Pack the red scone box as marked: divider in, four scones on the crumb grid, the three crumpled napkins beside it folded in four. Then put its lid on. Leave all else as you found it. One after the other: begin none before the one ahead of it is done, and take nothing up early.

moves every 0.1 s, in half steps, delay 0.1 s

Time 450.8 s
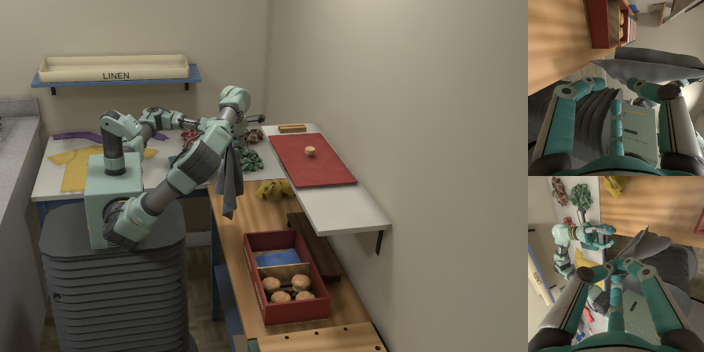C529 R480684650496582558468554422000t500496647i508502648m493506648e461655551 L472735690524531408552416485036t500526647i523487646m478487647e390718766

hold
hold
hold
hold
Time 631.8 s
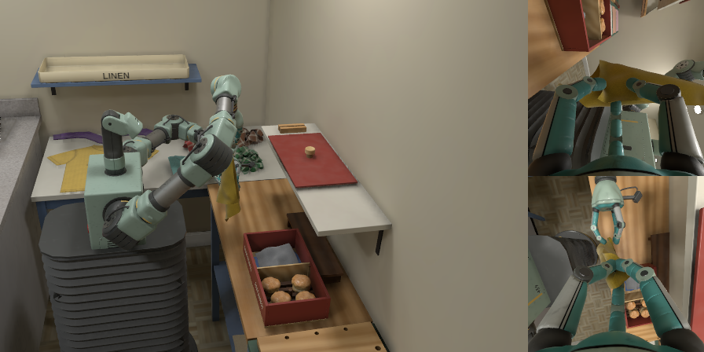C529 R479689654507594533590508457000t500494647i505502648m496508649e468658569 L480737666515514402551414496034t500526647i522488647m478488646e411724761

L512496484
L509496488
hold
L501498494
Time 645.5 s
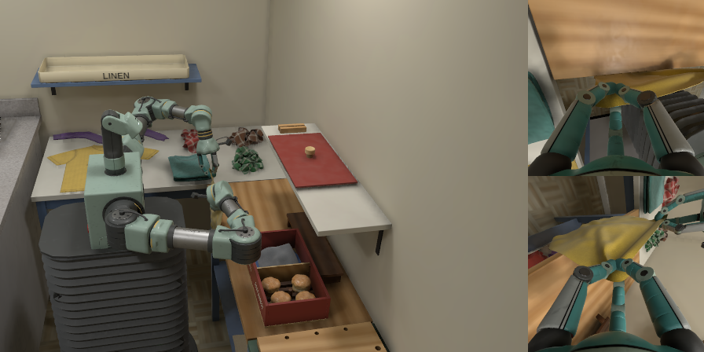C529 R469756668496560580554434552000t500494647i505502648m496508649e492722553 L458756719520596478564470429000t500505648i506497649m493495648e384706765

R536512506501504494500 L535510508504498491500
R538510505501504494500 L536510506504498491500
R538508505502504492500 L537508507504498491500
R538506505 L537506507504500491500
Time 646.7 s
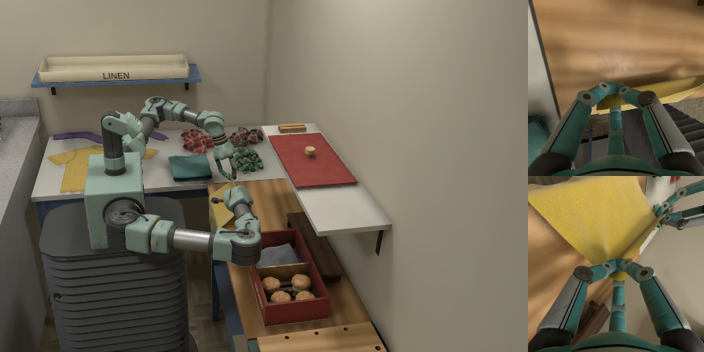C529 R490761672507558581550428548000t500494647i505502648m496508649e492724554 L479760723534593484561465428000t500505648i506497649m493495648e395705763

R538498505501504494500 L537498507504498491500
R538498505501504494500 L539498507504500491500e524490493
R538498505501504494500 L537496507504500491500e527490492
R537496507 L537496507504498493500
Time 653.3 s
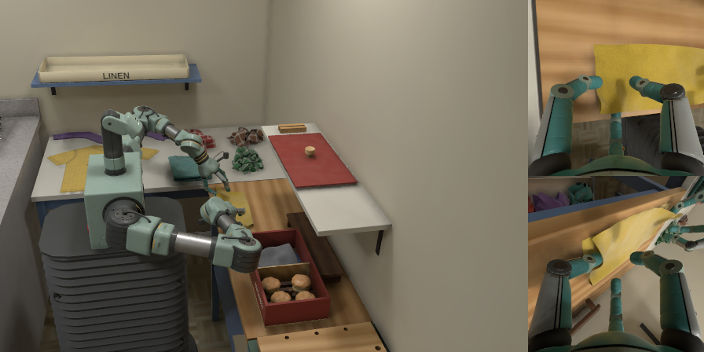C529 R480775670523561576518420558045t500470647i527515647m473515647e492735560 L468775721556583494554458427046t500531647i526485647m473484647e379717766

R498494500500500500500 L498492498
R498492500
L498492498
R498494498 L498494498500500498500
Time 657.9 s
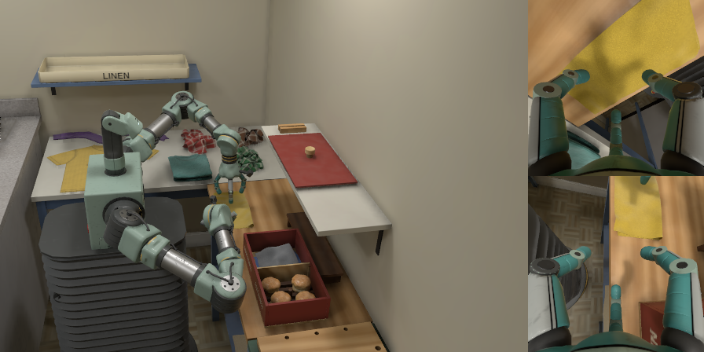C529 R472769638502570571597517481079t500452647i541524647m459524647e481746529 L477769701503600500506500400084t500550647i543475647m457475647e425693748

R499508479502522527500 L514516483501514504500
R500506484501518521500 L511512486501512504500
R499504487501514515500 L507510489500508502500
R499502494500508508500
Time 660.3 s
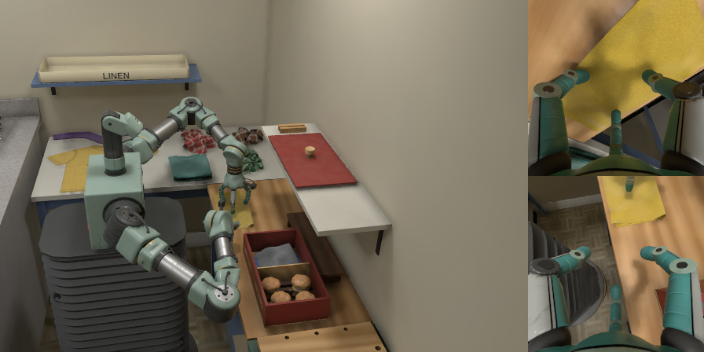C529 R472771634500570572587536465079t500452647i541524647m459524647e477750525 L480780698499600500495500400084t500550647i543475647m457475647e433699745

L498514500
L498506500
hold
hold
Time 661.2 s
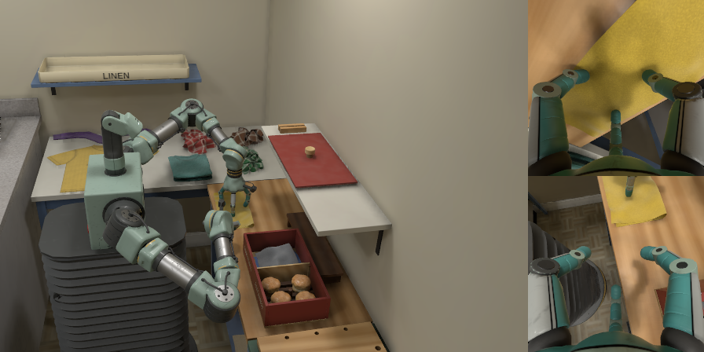C529 R472771634500570572587536465079t500452647i541524647m459524647e477750525 L480782698500600501499501400084t500550647i544475647m457474647e433700745

L502500500498478500500
L502500500500476500500
L502500498500474500500m499501500
L502500498500474500500i500499500
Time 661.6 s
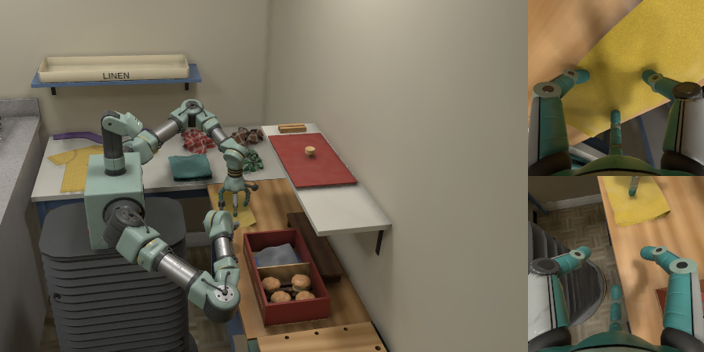C529 R472771634500570572587536465079t500452647i541524647m459524647e477750525 L481782698500600500510500400084t500550647i544475647m456474647e433700745

L502500498500472500500
L502500498500472500500
L502500498500472500500m500502499
L503500497500474500500
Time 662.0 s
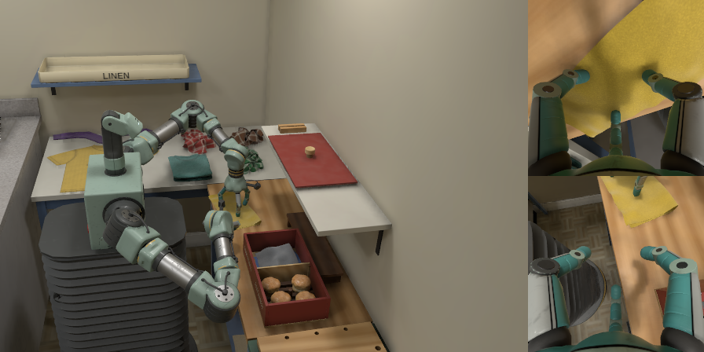C529 R472771634500570572587536465079t500452647i541524647m459524647e477750525 L482782698500600501527501404085t500550647i544475647m456474646e434701745

L503500497500474500500
L503500497498474500500
L502500498498472500500m500499501
L500500498500472500500t500501500
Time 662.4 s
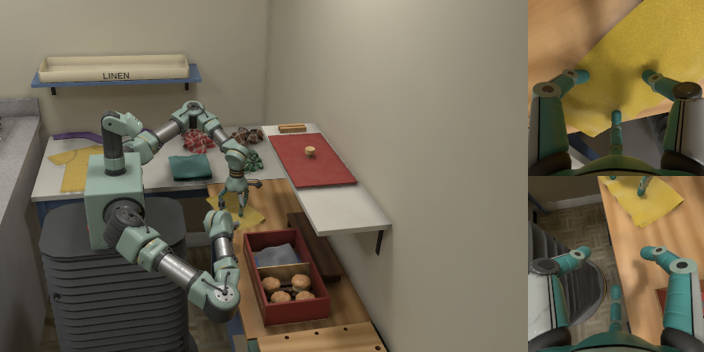C529 R472771634500569572587536465079t500452647i541524647m459524647e477750525 L483782697500600500542500409084t500550647i544475647m456475646e435702745

L500500498500472502500i500499500
L501500494500474502500
L503500495500474500500e510500492
L503500495500474500500m500501500
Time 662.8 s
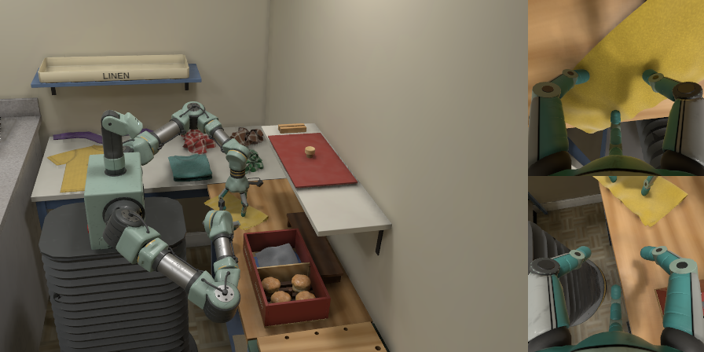C529 R472771634500570572587536465079t500452647i541524647m459524647e477750525 L484782697500600500555500417085t500550647i544475646m456474647e436702744

L503500495500472500500
L504500493500472500500m500502500
L504500493500472500500
L504500493500474500500
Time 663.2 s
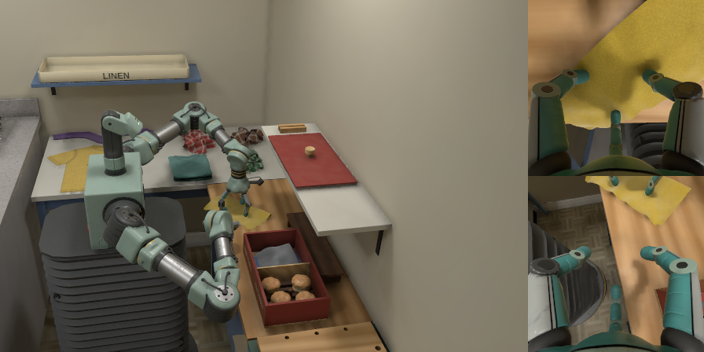C529 R472771634500570572587536465079t500452647i541524647m459524647e477750525 L484782696499600500568501427085t500550647i544474646m456474646e437702743

L504500491498474500500
L502500490500474500500
L502500490500472500500t500500499
L503500488500472500500i499500500
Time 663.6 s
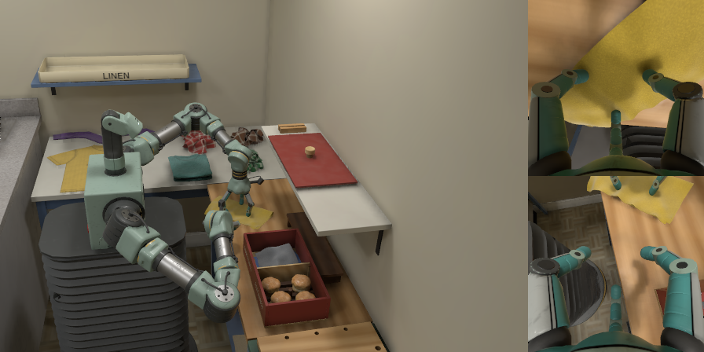C529 R472771634500570572587536465079t500452647i541524647m459524647e477750525 L485782695499600500577500436085t500551647i544474646m456475646e437703743

L503500488500472500500
L501500486500474500500
L502500484500474500500
L504500482498474498500
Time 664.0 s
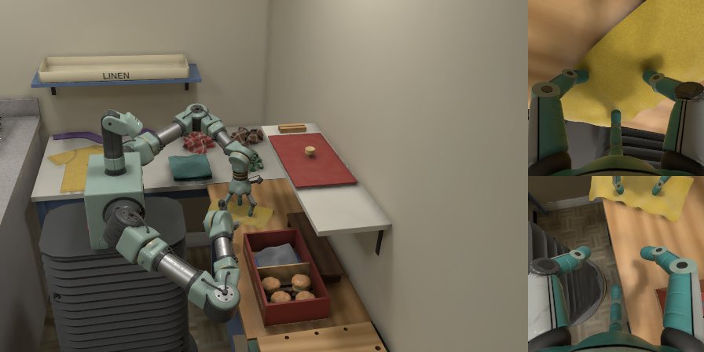C529 R472771634500570572587536465079t500452647i541524647m459524647e477750525 L486782692499600500587501451085t500550646i544474646m457475646e439703741

L505500479498474498500i499501500
L505500479500474500500t500500501
L503500476500474500500m499501501
L503500476500476500500
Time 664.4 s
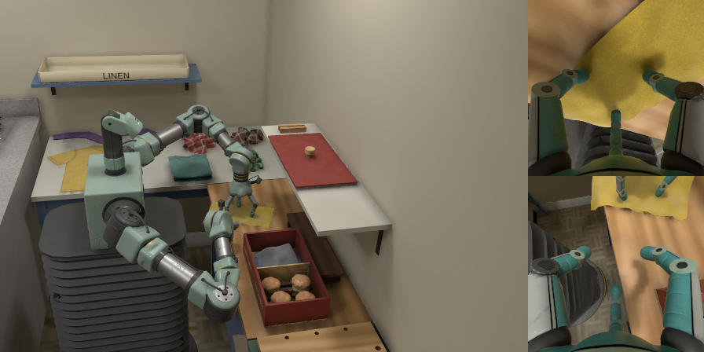C529 R472771634500570572587536465079t500452647i541524647m459524647e477750525 L487782689499600500594501465085t500551647i544475646m457475646e442704739

L503500478500478498500
L503500480500480500500i499500501
L503500486500484500500
L503500488500488500500
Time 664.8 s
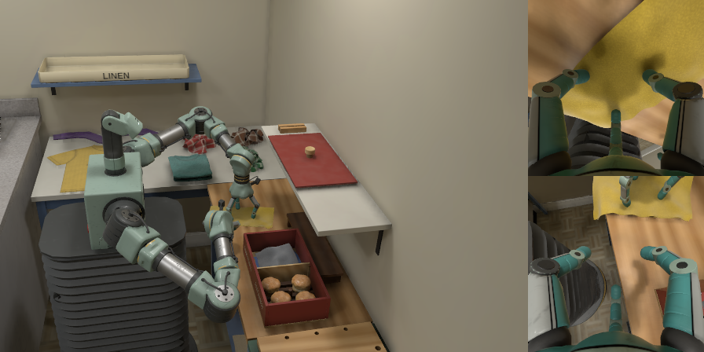C529 R472771634500570572587536465079t500452647i541524647m459524647e477750525 L488782686499600500597501476084t500550647i544475647m457475647e443705738

Li499500500
Lm499500500
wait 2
L497500495
L497500493500498498500
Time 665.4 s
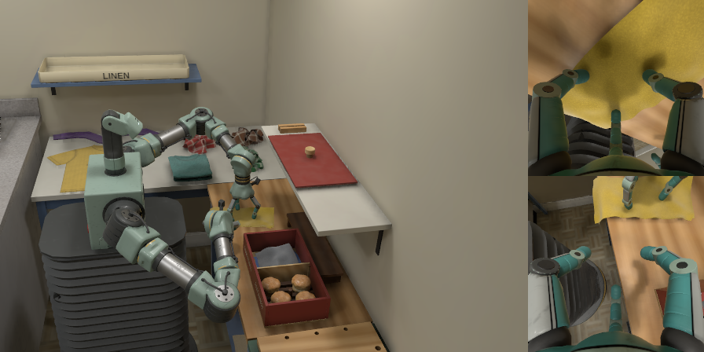C529 R472771634500570572587536465079t500452647i541524647m459524647e477750525 L488782685499600500598501479085t500550647i544475647m457475647e444705737

L499500487500494498500m499500499
L500500484500492500500
L501500480500492500500
L501500478500490500500
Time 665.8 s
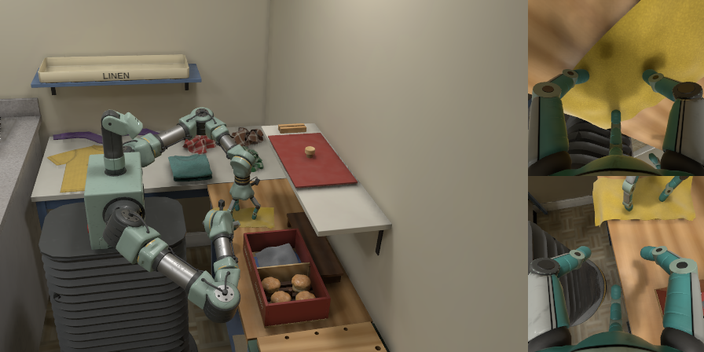C529 R472771634500570572587536465079t500452647i541524647m459524647e477750525 L488782684500600500598500482085t500550647i544475647m456475646e445705736

L501500476498490500500i499500499
L501500476498490500500
L501500476498490500500m500500501
L501500478500490500500t500500499
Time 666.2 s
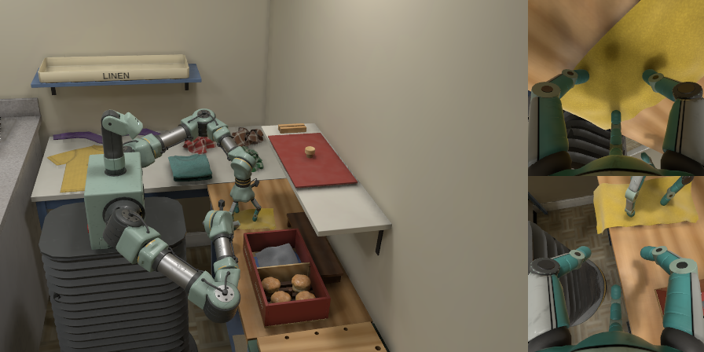C529 R472771634500570572587536465079t500452647i541524647m459524647e477750525 L489782679500600500599500488085t500550647i544475646m456475646e448706733

L501500478500490500500
L501500478500492500500
L501500476500494500500i500500501
L501500476500494498500
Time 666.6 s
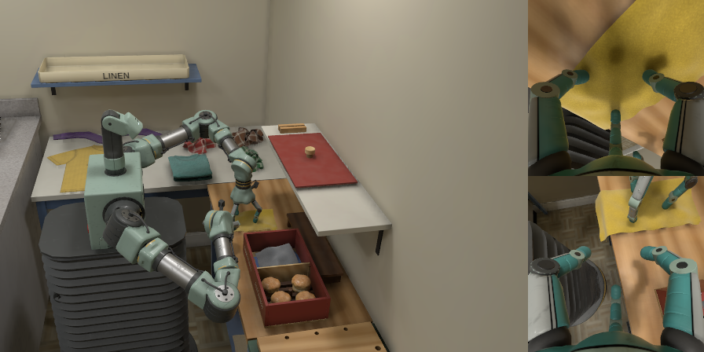C529 R472771634500569572587536465079t500452647i541524647m459524647e477750525 L489782676499600499600501493084t500550646i543475646m457475647e449706731

L501500476t500500501
L499500477500494498500
L499500477500496500500
L501500478500494500500m498500500
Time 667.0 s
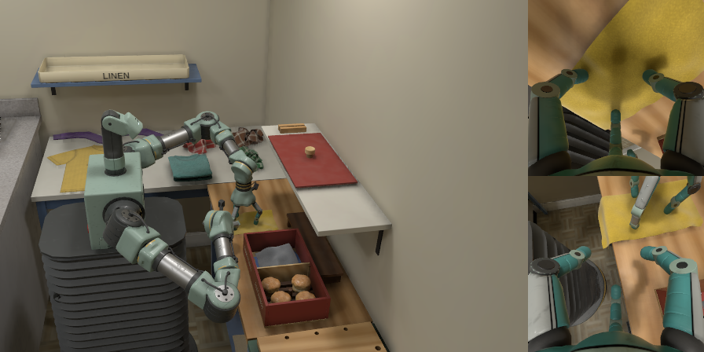C529 R472771634500569572587536465079t500452647i541524647m459524647e477750525 L490782672500600500600500497085t500551647i545474647m457475647e452706728

L501500476i498501501
L501500476500494500500
L501500478
L500500482500496500500m498500500
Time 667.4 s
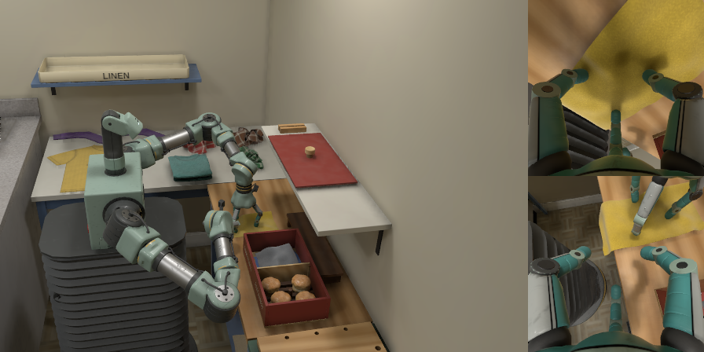C529 R472771634500569572587536465079t500452647i541524647m459524647e477750525 L490782668500600500600500499086t500550647i545474647m457475647e453706726

L500500484i497501500
L499500487498498498500
L499500494498498498500
L498500498
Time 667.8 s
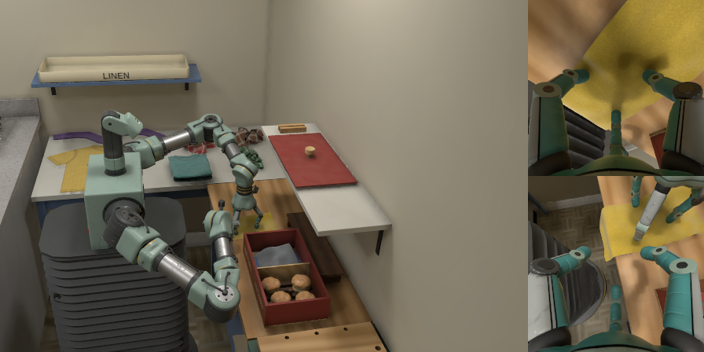C529 R472771634500569572587536465079t500452647i541524647m459524647e477750525 L491782665499600500600501501085t500550647i544475647m456475647e455706723

Li498501500
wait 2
R498500500 L498490500m501500500
R496502499 L498478500t500495499i493504499m507504499
R496506501 L498460502t500498500i499501500m503501500
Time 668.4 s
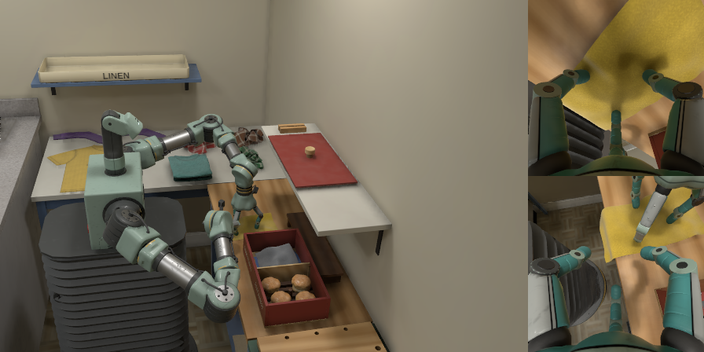C529 R472771634500569572587536465079t500452647i541524647m459524647e477750525 L491782665500600500600500502084t500550647i542475647m456475647e455706724

R494508501 L495446503496500499500t500493499i492505499m508504499
R494510501 L487444511489502493500t500501500i502499500m499499500
R494510501 L475452521478504489500t500501500
R493510503 L461462536473506486500
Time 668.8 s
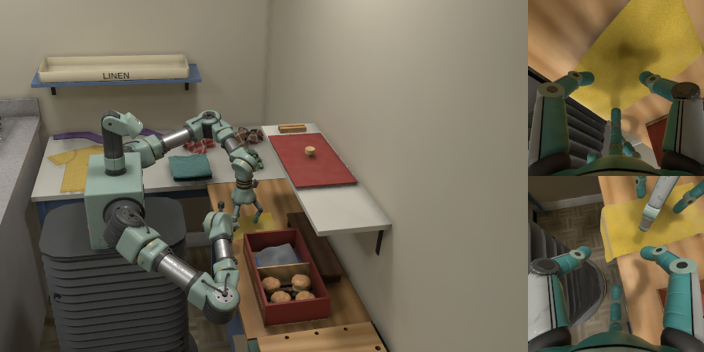C529 R471772634500569572587536465079t500452647i541524647m459524647e477751525 L490774665501600498600499502072t500545646i537479646m462478646e453702725

R491510502 L449470546469506485500
R491512502 L439474550469506485500
R492512500 L435480549469506485500e394530595
R494512501 L436486545471506485500
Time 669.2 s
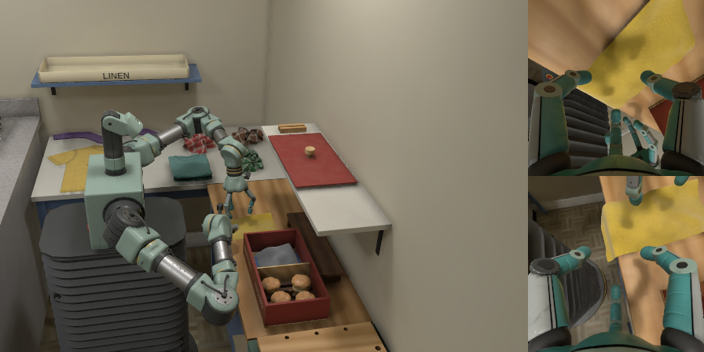C529 R470775634500569572587536465079t500452647i541524647m459524647e476753525 L483769672509598480600490499079t500548647i541477646m459476646e439705742

R494512501 L439492542469506485500
R494512499 L442502538469506483500
R494512499 L444512537467506482500
R494512499 L446522531469506483500
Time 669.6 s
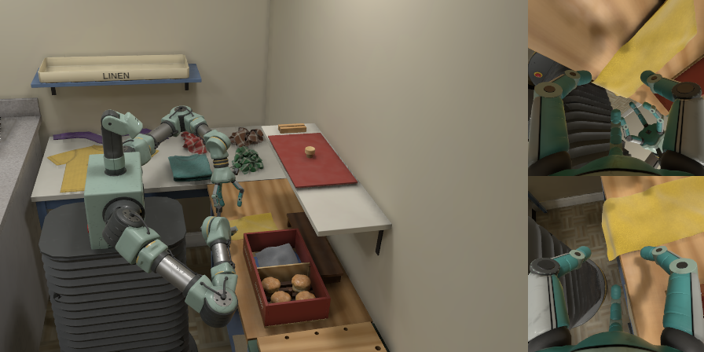C529 R470777634500570572587536465079t500452647i541524647m459524647e475755524 L472767680519590460598479498079t500548647i541477646m459476646e414714759

R492512500 L449530527469504483500
R494512501 L451536517469504485500
R494512499 L455542508469504485500
R494510499 L461546499474504488500
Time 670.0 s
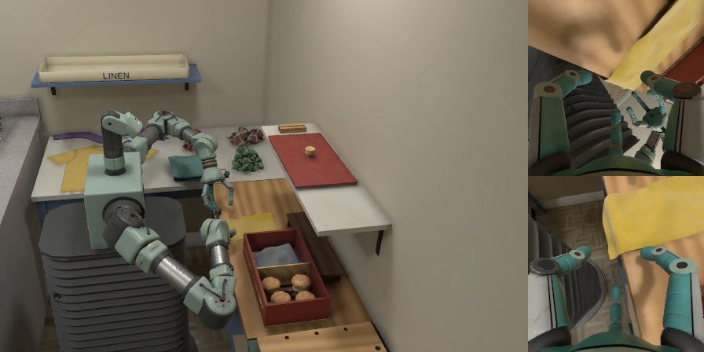C529 R469780634500570572587536465079t500452647i541524647m459524647e474756524 L464772683525580446595470500079t500548647i541477646m459476646e399721764

R494510499 L468546495481502492500
R494506499 L475540492489500495500
R496504499 L483532494493500496500
L489518495
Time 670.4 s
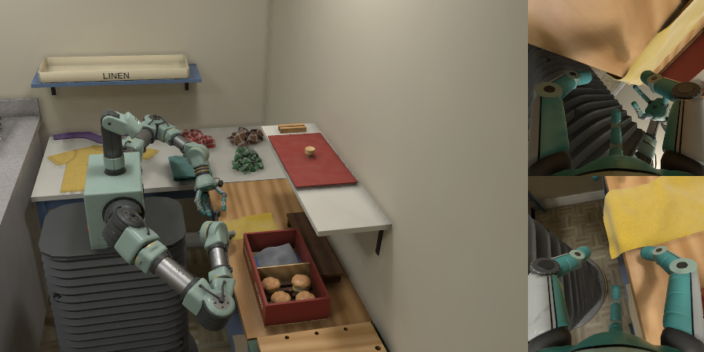C529 R468782634500570572587536465079t500452647i541524647m459524647e474758524 L458780683529570435594465503079t500548647i541476646m459476646e388727766

R498500498
hold
hold
hold
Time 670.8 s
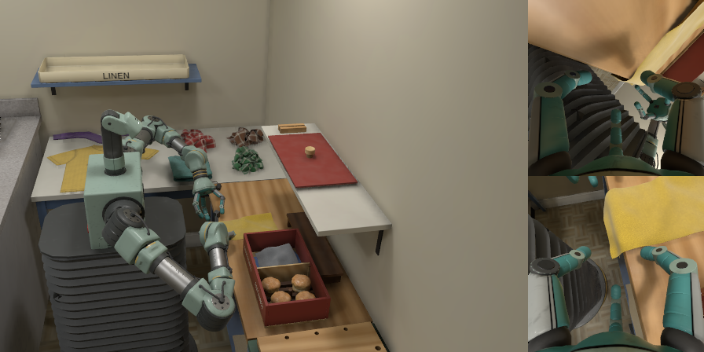C529 R468782634500570572587536465079t500452647i541524647m459524647e473758524 L458782683529569434593464503079t500548647i541476646m459476646e387728766

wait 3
Re509474496
Re516456493
Re522436493
Re520440494
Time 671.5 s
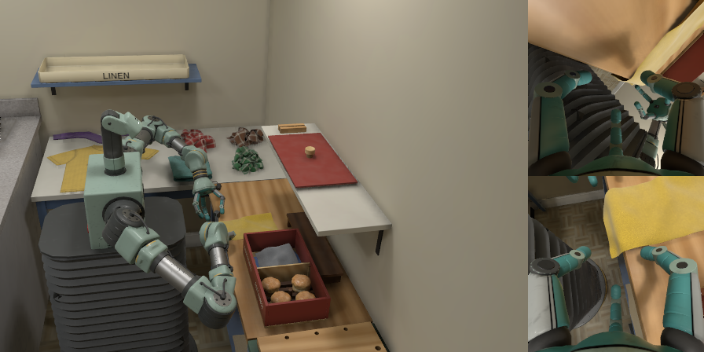C529 R468782634500570572587536465079t500452647i541524647m459524647e475752523 L458782683529569434593464503079t500548647i541476646m459476646e387728766

Re519436496
Re517440496
hold
Re508474502
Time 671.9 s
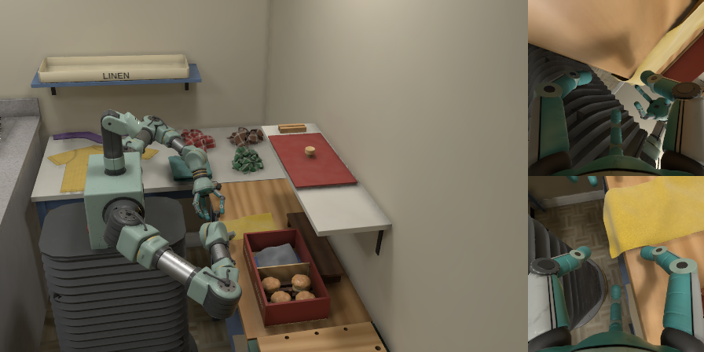C529 R468782634500569572587536465079t500452647i541524647m459524647e478742523 L458782683529569434593464503079t500548647i541476646m459476646e387728766

hold
hold
hold
R498498502502502500500
R499498504504504499500
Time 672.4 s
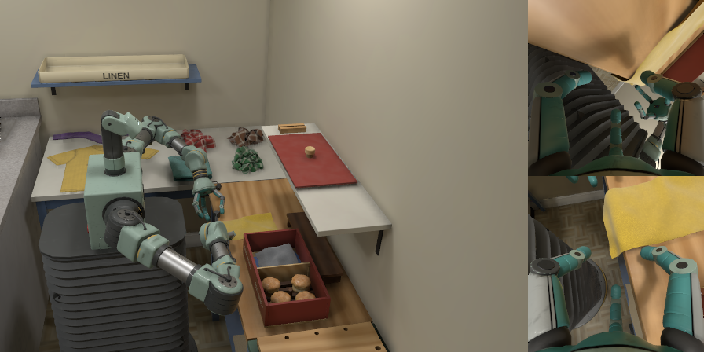C529 R468782634500570572587536465079t500452647i541524647m459524647e479741523 L458782683529569434593464503079t500548647i541476646m459476646e387728766

R502498509506508499500
R503498513506510499500
R507500516508512500500
R508500520511514498500
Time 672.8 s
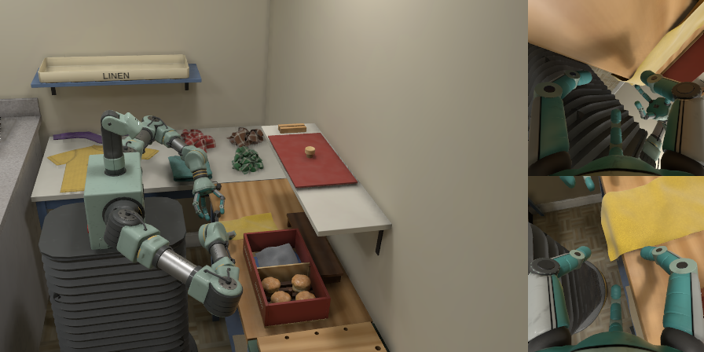C529 R469782636503568574585537463079t500452647i541524647m459524647e479743523 L458782683529569434593464503079t500548647i541476646m459476646e387728766

R514502522511514498500
R514504522509514498500
R518504520508512500500
R516504520508510500500
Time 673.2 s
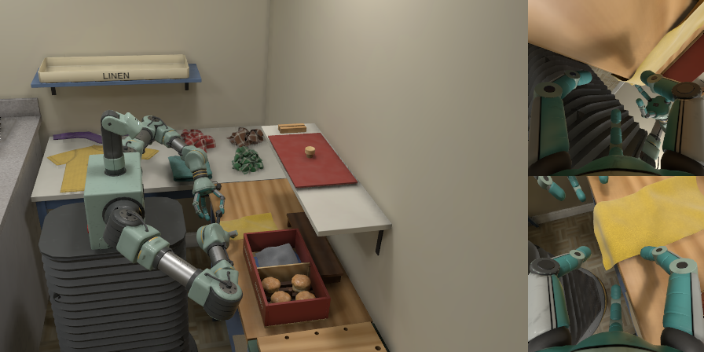C529 R471783640510563577582538458079t500452647i541524647m459524647e478750526 L458782683529569434593464503079t500548647i541476646m459476646e387728766

R514504520506508499500
R508502520
R502500517
R497498514
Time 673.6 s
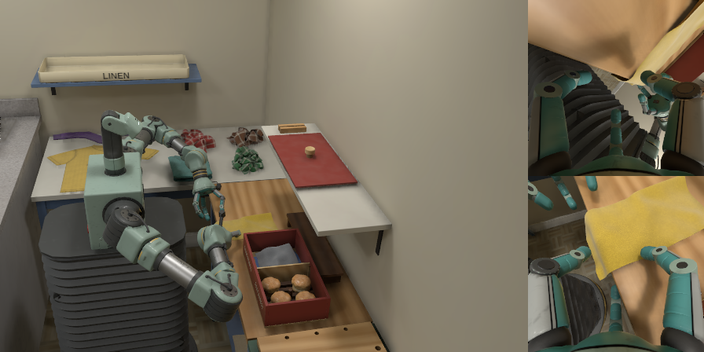C529 R474784643513561578580540456080t500452647i541524647m458524647e478752528 L458782683529569434593464503079t500548647i541476646m459476646e387728766

hold
R498498502
hold
hold
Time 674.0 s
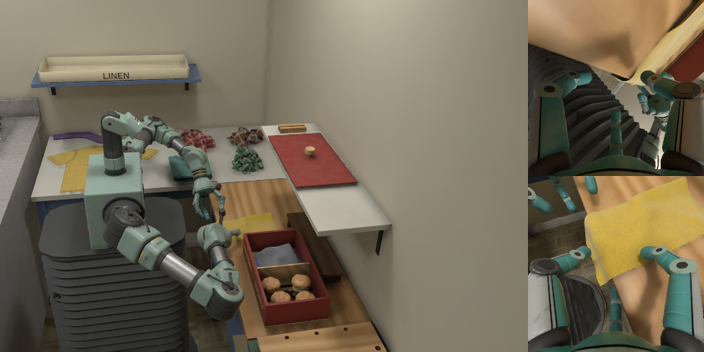C529 R474784645513561578580540456080t500452647i541524647m458524647e479753530 L458782683529569434593464503079t500548647i541476646m459476646e387728766

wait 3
R498498498
hold
hold
R498498502
R497498503
R498498510
R497498514
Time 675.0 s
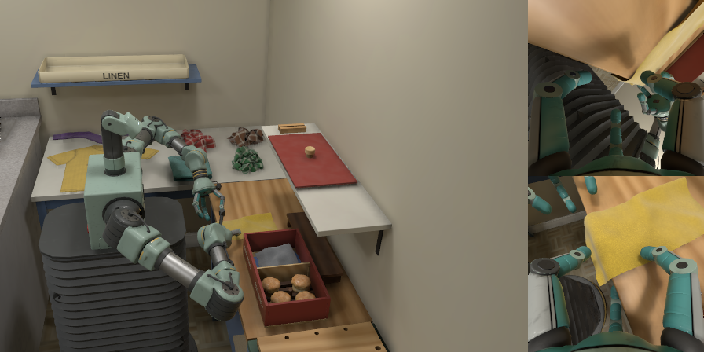C529 R474784646513561578580540456080t500452647i541524647m458524647e479753531 L458782683529569434593464503079t500548647i541476646m459476646e387728766

R496496519
R493496521
R491496523
R491498521
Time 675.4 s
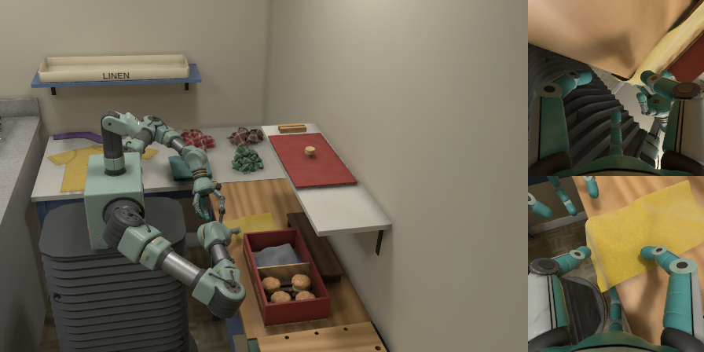C529 R473784649513560578580540456080t500452647i541524647m458524647e481754534 L458782683529569434593464503079t500548647i541476646m459476646e387728766

R490496518
R493496515
R491494510
R494494509
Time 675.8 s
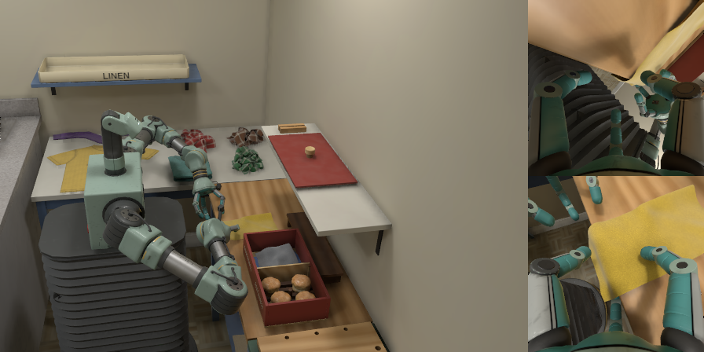C529 R472784652513561578580540456080t500452647i541524647m458524647e482755539 L458782683529569434593464503079t500548647i541476646m459476646e387728766

hold
hold
hold
R495498497t500504500i496498500
R489496495t500512500i490494500
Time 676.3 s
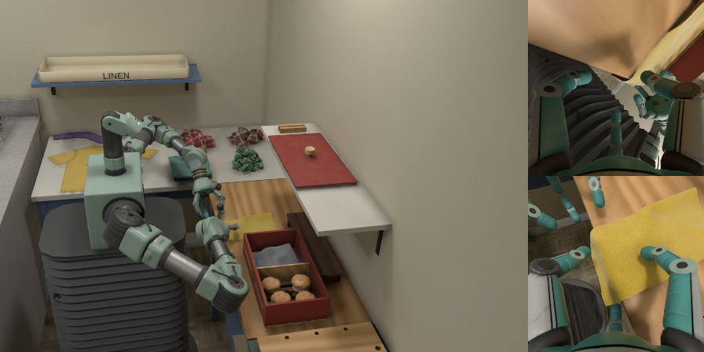C529 R471783653514561578580540455080t500452647i541524647m457524647e482756540 L458782683529569434593464503079t500548647i541476646m459476646e387728766

R487496493t500512500i490494500
R487494493498496500500t500512500i489494500
R489494493496494499500t500512500i489494500
R489494493496492501500t500502500i497498500m504498500
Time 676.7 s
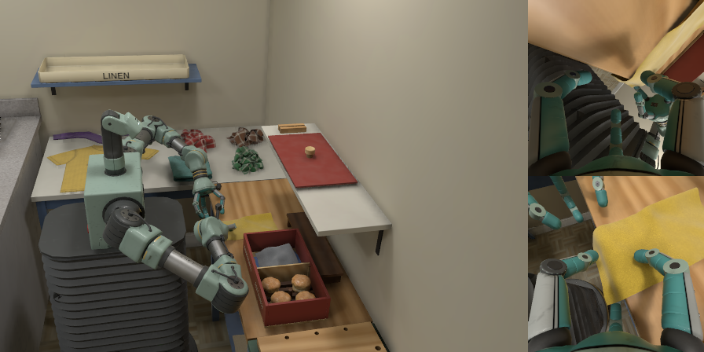C529 R470783653513561578580540456064t500464647i532518647m458524647e482756540 L458782683529569434593464503079t500548647i541476646m459476646e387728766

R489494493496492501500t500508497i489494496m515491498
R491492494496492501500t500504500i496497500m506497500
R493490494494492499500m510495500
R495490495494494501500m509495501
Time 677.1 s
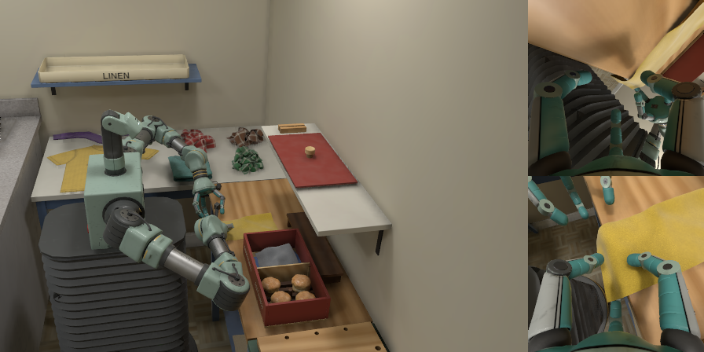C529 R468782652509563577583538459043t500474646i522512646m467519646e484752540 L458782683529569434593464503079t500548647i541476646m459476646e387728766

R495490495494494501500m510494500e510474502
R497490495496492501500t500505498i493496497m505497498e508472500
R497490493496492499500t500514495i483491492m512493494
R497490493496492501500t500501500i498499500m502499500
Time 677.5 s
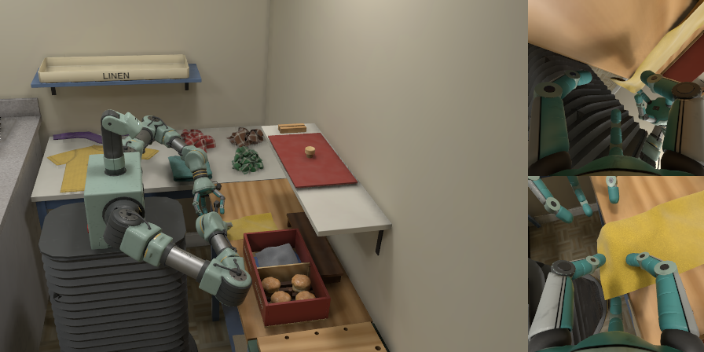C529 R467781651506566575584537461035t500475646i521512646m476514646e485749541 L458782683529569434593464503079t500548647i541476646m459476646e387728766

R497490493494492501500t500495502i506504503m500500502
R499488496494492501500i510506504
R500488498494494501500
R500486500496494499500
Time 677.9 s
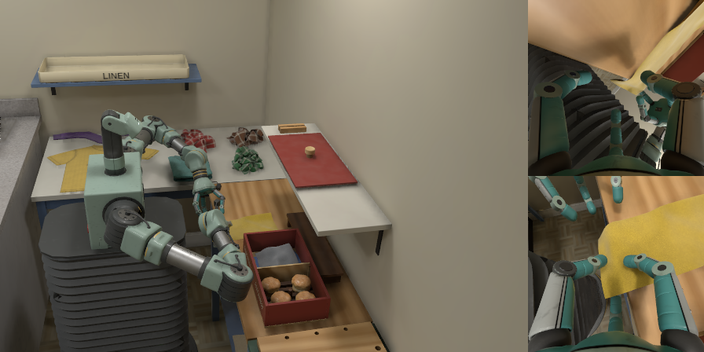C529 R467780651502568573586536464033t500475647i521512646m478513646e487743541 L458782683529569434593464503079t500548647i541476646m459476646e387728766

hold
R498492498
hold
hold
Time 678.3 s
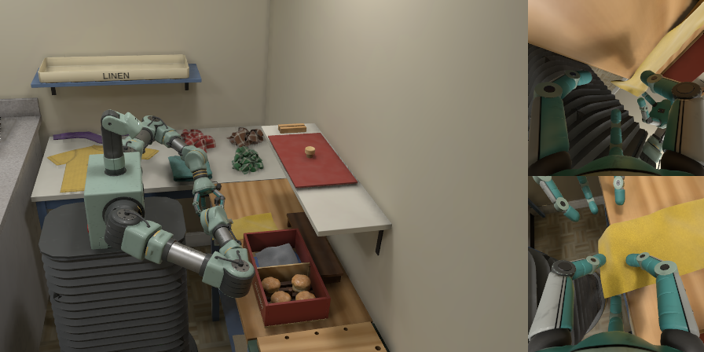C529 R467778651501569572587535465035t500475647i522513646m478513646e487742541 L458782683529569434593464503079t500548647i541476646m459476646e387728766

hold
R499500496t500504500i497498500m503498500
R497502493t500505500i496498500m504498500
R498504491t500505500i496498500m504498500
R498502491t500505500i496498500m504497500
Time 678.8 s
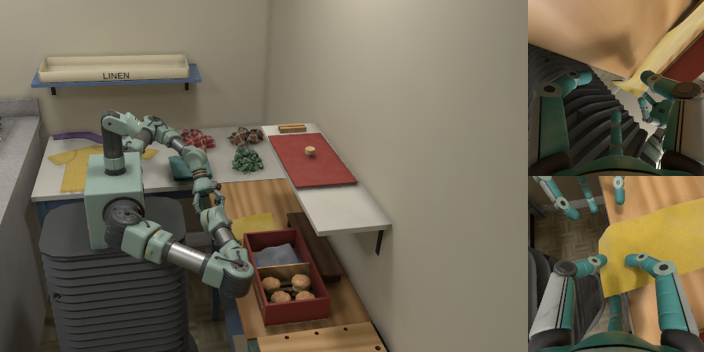C529 R467778650501569572587536465030t500478647i520512647m479512647e487742541 L458782683529569434593464503079t500548647i541476646m459476646e387728766

R499502494t500505500i496498500m504497500
R497502493t500505500i496497500m504497500
R497502493t500505500i496497500m504498500
R498502491t500505500i496497500m505498500
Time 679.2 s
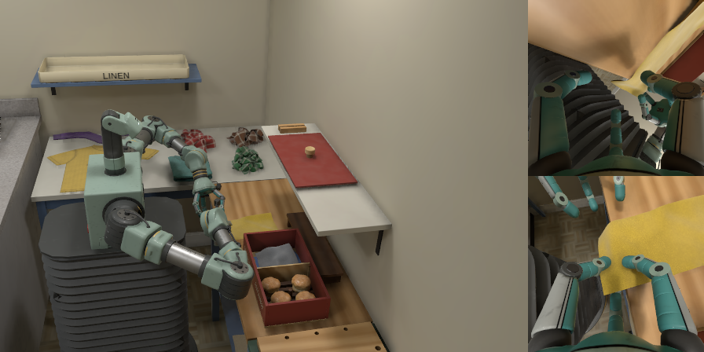C529 R467779649501569572587536465019t500484647i516509647m484509647e486742540 L458782683529569434593464503079t500548647i541476646m459476646e387728766

Rt500505500i496498500m505498500
R497502493t500505500i495498500m505497500
R497502493t500505500i495498500m505497500
R498502491t500505500i495497500m505497500
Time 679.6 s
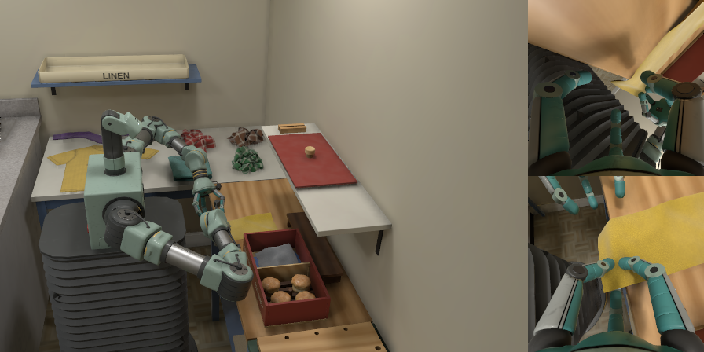C529 R467780648501569572587536465006t500490647i510506647m490506647e486743538 L458782683529569434593464503079t500548647i541476646m459476646e387728766

Rt500505500i495497500m505497500
Rt500506499i494497499m506496499
R498496498t500507499i493496498m504498498
Ri492496498
